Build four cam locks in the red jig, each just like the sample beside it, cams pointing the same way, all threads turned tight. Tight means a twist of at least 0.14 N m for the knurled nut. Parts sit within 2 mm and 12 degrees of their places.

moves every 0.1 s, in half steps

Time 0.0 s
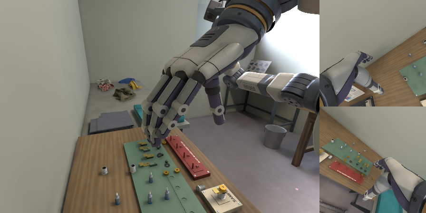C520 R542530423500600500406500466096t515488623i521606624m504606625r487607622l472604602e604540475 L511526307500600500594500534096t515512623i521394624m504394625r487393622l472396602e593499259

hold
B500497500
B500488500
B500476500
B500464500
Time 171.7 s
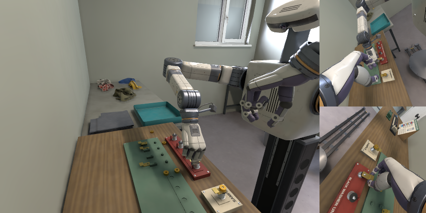C520 R531597376487599510521513403005t515532624i515561626m506544568r490541560l479540555e518527474 L563540341500600500554500416025t515473624i524433625m506433625r490460566l479461559e612550278

R502500499497480489500
R502502494497482489500
R501504498493502488500
R499502502494510492500
hold
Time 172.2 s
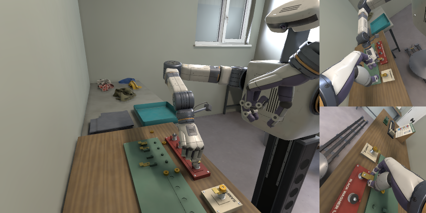C520 R531598376496600505526506404005t515532624i515561626m506544568r490541560l479540555e518531476 L563540342500600500554500416025t515473624i524433625m506433625r490460566l479461559e612550278

hold
hold
hold
Rt500504499
R500500500500502500500t500502500i500498500
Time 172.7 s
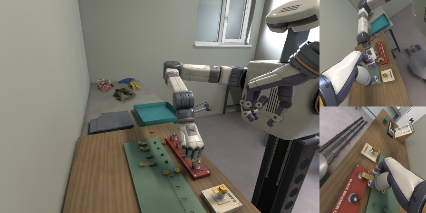C520 R531598376496600505525506403005t515532624i515561626m506544568r490541560l479540555e518531476 L563540342500600500554500416025t515473624i524433625m506433625r490460566l479461559e612550278

Rt500499500i500501500
R500500500t500498500i500502500
Rt500496500i500504500
Rt500494500i499507500m500500502r500500502l500500501
Rt500496500i499505500m500499503r500499503l500499502
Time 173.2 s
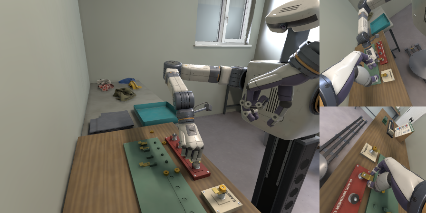C520 R531598376496600505525506403011t515528624i515565626m506544568r490541561l479540555e518531476 L563540342500600499554500416025t515473624i524433625m506433625r490460566l479461559e612550278

Rm500500505r500499504l500499503
Rm500499503r500500502
Rm500500502r500500502l500500502
R500496500t500499500m500501502r500500502
R500488500l501500502
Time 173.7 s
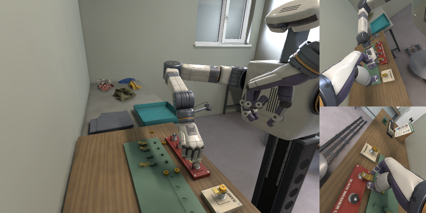C520 R531597376496600505525506403015t515526624i515568626m507543573r490540565l478539559e518531476 L563540342500600499554500416025t515473624i524433625m506433625r490460566l479461559e612550278

R489476501t500499500
R472468505500498500500
R442470509e503492513
R411482513499496498500e501508511
R390494515497496497500e501524513
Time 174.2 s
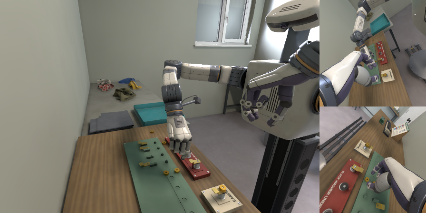C520 R518591378497600504527505404016t515525624i515568626m507544574r490540566l479539560e518530479 L563540342500600499554500416025t515473624i524433625m506433625r490460566l479461559e612549278

R383502518495494496500e499534504
R383500518497494497500e497528489
R384498516497494497500e496524478
R394514514496494499500e497528474
R409540514496494499500e496536468
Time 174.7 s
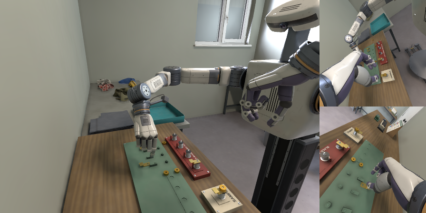C520 R490593382500600501532501405016t515525624i515568626m507544574r490540566l479539560e517537476 L563540342500600499554500416025t515473624i524433625m506433625r490460566l479461559e612549278

R435560509
R468566504498498499500
R491558502
R502542501
R500522500
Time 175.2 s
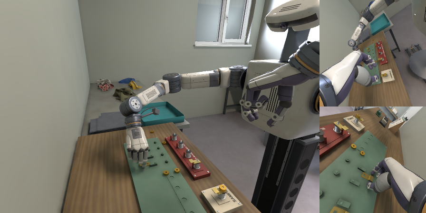C520 R484607383500600500533499406016t515525624i515568626m507544574r490540566l479539560e518546471 L563540342500600499554500416025t515473624i524433625m506433625r490460566l479461559e612549278

R500510500
hold
Ri500501499
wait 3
Rt500499500
hold
Rt500504500i500497500
R500502500
R499504498t500505500i500497500
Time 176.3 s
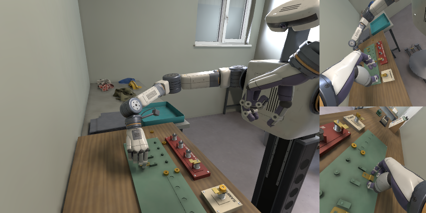C520 R484607383500600500533500406014t515527624i515567625m507544574r490540566l479539560e518547471 L563540342500600499554500416025t515473624i524433625m506433625r490460566l479461559e612549278

Rt500505500i500497500
Ri500497501
Rt500505500i500497501
Rt500505500i500496500
R500506500t500505500i501494500
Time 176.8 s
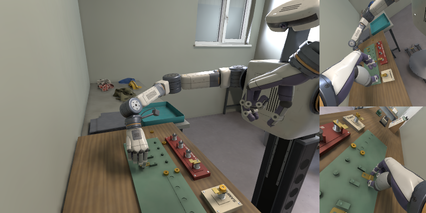C520 R484607382500600500533500406007t515532625i515563626m507544574r490540566l479539560e518547471 L563540342500600499554500416025t515473624i524433625m506433625r490460566l479461559e612549278

R499504502502500501500t500502499i500497499
R499496502t501506498i501493498m500500498r500500498l500500498
R499480502m500500497r500500497l500500497
R500448500t501507498i501493498e498466508
R506424502499500502500m500500497r500500497l500500497
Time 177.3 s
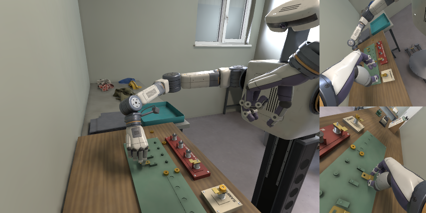C520 R484603383500600500533500406005t515533624i515562626m507544572r490540563l479539557e517544472 L563540342500600500554500416025t515473624i524433625m506433625r490460566l479461559e612549278

R533418507501500504500m500500497r500500497
R567430514502500507500m500500497l500501498
R596460522504502507500
R611486525504502507500m500500497r499501499l500501499e514464562
R619500527504502507500e516468561
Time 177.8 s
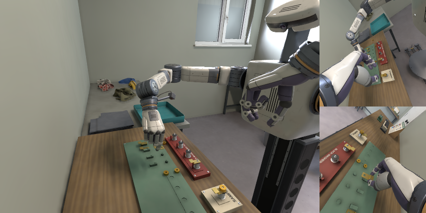C520 R501589387494600503532505405005t515533624i515562626m507544568r490540560l479540555e519534484 L563540342500600500554500416025t515473624i524433625m506433625r490460566l479461559e612549278

R619500527504502507500e516468548
R611504525503502505500r500501499l500500499e514478539
R596510520503500505500e510488525
R563518513e505498514
R531522507e501506504
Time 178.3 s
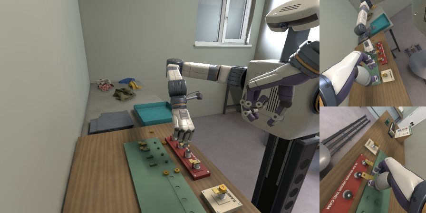C520 R525591392488599505530509405005t515533624i515562626m507544566r490541559l478540554e522529493 L563540342500600500554500416025t515473624i524433625m506433625r490460566l479461559e612549278

R510516503e500504500
hold
hold
R500500500
hold
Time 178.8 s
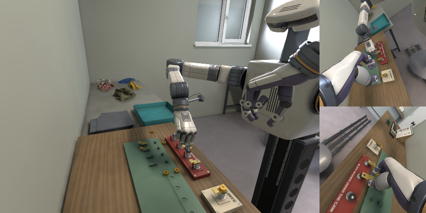C520 R527593393489599505531509405005t515533624i515562626m507544566r490541559l478540553e522529493 L563540342500600499554500416025t515473624i524433625m506433625r490460566l479461559e612549278

hold
hold
R497504497
R495508496
R495510496
R498510499
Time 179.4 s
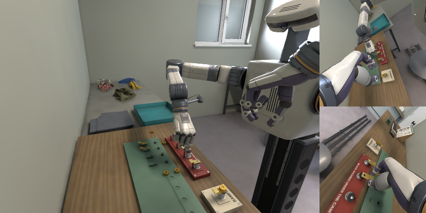C520 R526594392489599505531509405005t515533624i515562626m507544566r490541559l478540553e522530492 L563540342500600499554500416025t515473624i524433625m506433625r490460566l479461559e612549278

R500510500
R502510501
R500508500
hold
hold
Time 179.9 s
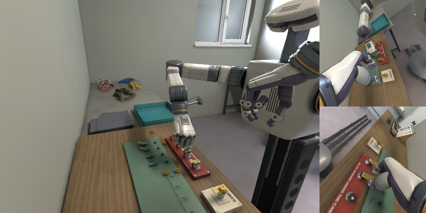C520 R526596392489599505531509405005t515533624i515562626m507544566r490541559l478540553e522531492 L563540342500600499554500416025t515473624i524433625m506433625r490460566l479461559e612549278

hold
hold
R508500500500504515500
R515500500501508527500
R515500498500506523500
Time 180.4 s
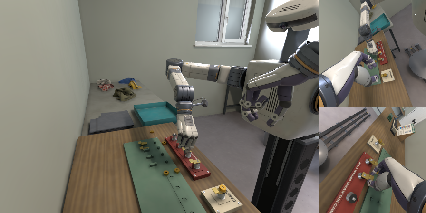C520 R527596392478597506526512404005t515533624i515562626m507544566r490541559l478540553e522529492 L563540342500600499554500416025t515473624i524433625m506433625r490460566l479461559e612549278

R506504500499504510500
R495506503498510501500
R490504506498514499500
R491502502502494499500
R494500498504474499500e498488491
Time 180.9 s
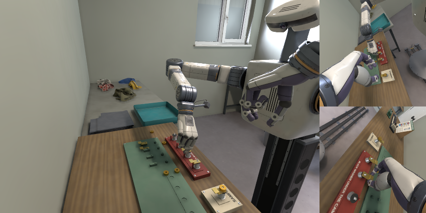C520 R526597393476597507526513404005t515533624i515562625m507544566r490541559l478540553e522529492 L563540342500600499554500416025t515473624i524433625m506433625r490460566l479461559e612549278

R494500500497492497500
R494500507489522495500
R498502506492510490500
R502502499497480489500
R501502496497480489500
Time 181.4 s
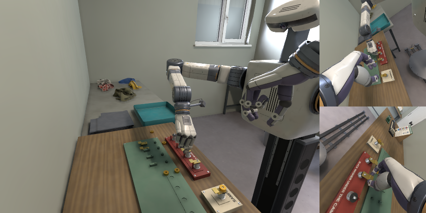C520 R526597393483598501531507405005t515533624i515562625m507544566r490541559l478540553e522529494 L563540342500600499554500416025t515473624i524433625m506433625r490460566l479461559e612549278

R501504498493502488500
hold
R499500502497506495500
hold
hold
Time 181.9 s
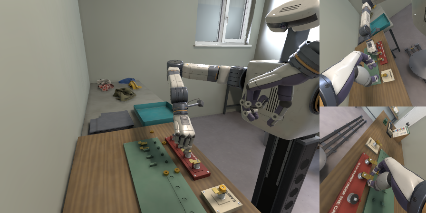C520 R526598393488599499527502404005t515533624i515562625m507544566r490541559l478540553e523531496 L563540342500600499554500416025t515473624i524433625m506433625r490460566l479461559e612549278

hold
hold
Rt499506499i501494499
R502500501500502500500t500503499i501497499
Rt500499500i500501500
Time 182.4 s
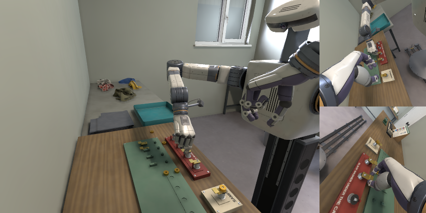C520 R526598393488599499526502404006t515532624i516562626m507544566r490541559l478540553e523531496 L563540342500600499554500416025t515473624i524433625m506433625r490460566l479461559e612549278

R500500500500500500500t501497500i500503500
Rt500496500i499504500
Rt500494500i499505500m500500502r500500502l500500502
Rt500496500m500498504r500499504
Ri500502500m500499504r500499505
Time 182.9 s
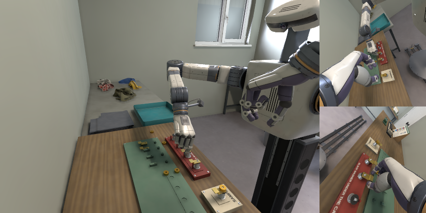C520 R526598393488599499527502404014t515526624i515568626m507543569r490541562l478540555e523531496 L563540342500600499554500416025t515473624i524433625m506433625r490460566l479461559e612549278

Rm500499504r500499504l500500502
R500496500t500499500i500501500r500500502
R500486500m499500502r500500502
R488476507t500499500m499500502l501500502
R468468518e509484519
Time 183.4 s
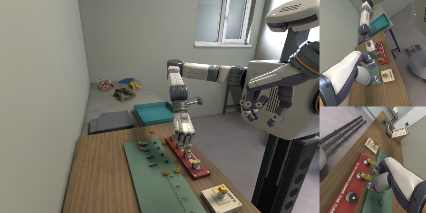C520 R524594394488599499527503404015t515525624i515569626m506543573r490540566l478540558e523530497 L563540342500600500554500416025t515473624i524433625m506433625r490460566l479461559e612549278

R440472531501498498500m500501502
R414484543501496496500l500499501
R396496552502496492500
R391500555500496492500
R391500555500496492500
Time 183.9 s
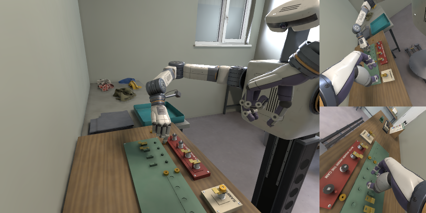C520 R502591405493600499529501404016t515525624i515569626m506543574r490540566l478539559e526533502 L563540342500600499554500416025t515473624i524433625m506433625r490460566l479461559e612549278

R394500554500496492500e494514490
R396508552500494492500e489514480
R402522548502494492500e486516469
R423540537502496494500e488524470
R455556521e489526474
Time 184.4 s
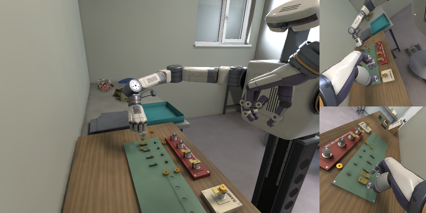C520 R479597416500600499533499406016t515525624i515569626m506543574r490540566l478539559e523538497 L563540342500600499554500416025t515473624i524433625m506433625r490460566l479461559e612549278

R483558508
R498544501
R502524501
hold
R500504500
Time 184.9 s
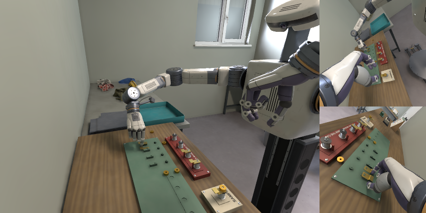C520 R478604417500600500533500406016t515525624i515569626m506543574r490540566l478539559e523542495 L563540342500600499554500416025t515473624i524433625m506433625r490460566l479461559e612549278

R500502500
hold
hold
Ri500499499
R500504500t500505500i500494500
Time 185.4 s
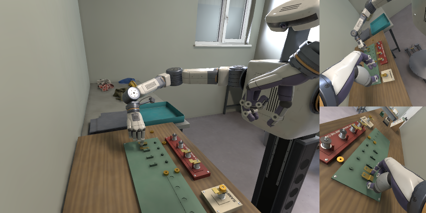C520 R478605417500600500533500406016t515525624i515569625m506543574r490540566l478539559e523542495 L563540342500600499554500416025t515473624i524433625m506433625r490460566l479461559e613549278

R500506500
R501506502t500505500
R501506502502500499500t500504500i501494500
R500504500t500504500i501495500
Rt500505500i500498500
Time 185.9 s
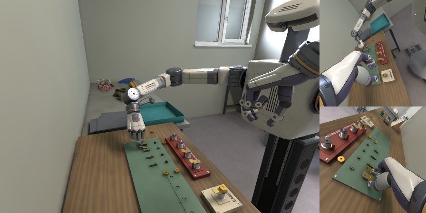C520 R478605417500600500533500406006t515531625i516561626m506544574r490540566l478539559e523542495 L563540342500600499554500416025t515473624i524433625m506433625r490460566l479461559e612549278

Rt500504499i500496499m500500499
Rt501506498i501494498m500500497r500500497l501500498
R500494500
R500484500t500507498i501491498m500500497r500500497l501500497
R500464500i501492498m500500497r500500497
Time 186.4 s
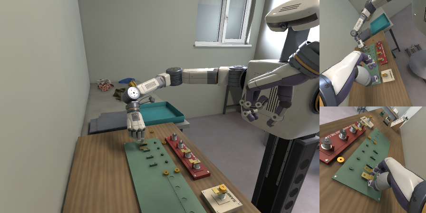C520 R478603417500600500533500406005t515532624i516560626m506544571r490540563l479539556e523542495 L563540342500600500554500416025t515473624i524433625m506433625r490460566l479461559e612549278

R502440501t500506499i501494499m500500497l500501498
R522428496501500502500m500500497r500501498e507462521
R555434490502500507500e515458535
R588456483504500507500m500500499e523464546
R607480480504500509500e523474544
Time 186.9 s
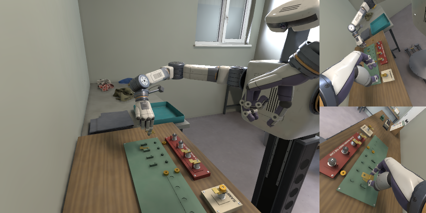C520 R491589415496600502533504406005t515532625i516560626m506544568r490541561l479540555e526533502 L563540342500600500554500416025t515473624i524433625m506433625r490460566l479461559e612549278

R614496478504500509500
R614500478504500507500
R610504476502500507500
R599506480501500504500
R577512486501500502500
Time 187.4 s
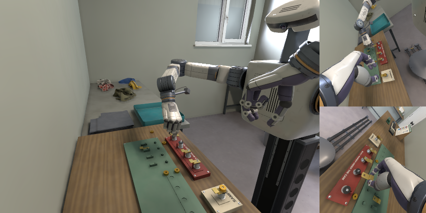C520 R517590410489599505533508406005t515532625i516560626m506544568r490541561l479540555e529530508 L563540342500600500554500416025t515473624i524433625m506433625r490460566l479461559e612550278

R541520493e499498498
R516520496e497500495
hold
hold
Rt502506499
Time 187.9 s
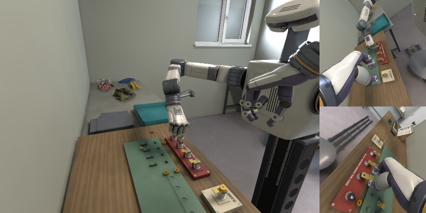C520 R521593409489599505532509406005t515532625i516560626m506544568r490541561l479540555e529530508 L563540342500600499554500416025t515473624i524433625m506433625r490460566l479461559e612549278

hold
hold
R496506499
R495510496
R497512497
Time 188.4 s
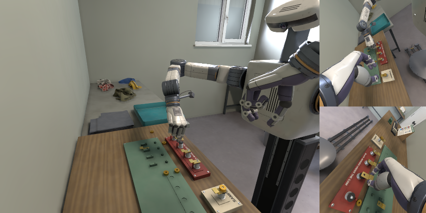C520 R520594409489599505533509406005t516532625i516560626m506544568r490541561l479540555e529531507 L563540342500600499554500416025t515473624i524433625m506433625r490460566l479461559e612549278

R498510499
R498508499
R500508500
R500506500
R500504500
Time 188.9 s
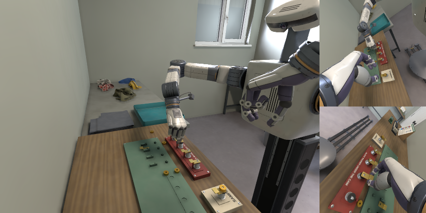C520 R520596409489599505533509406005t516532625i516560626m506544568r490541561l479540555e529532507 L563540342500600499554500416025t515473624i524433625m506433625r490460566l479461559e612549278

hold
hold
hold
R506500500505506514500
R511500499506510524500
R509502496504508522500
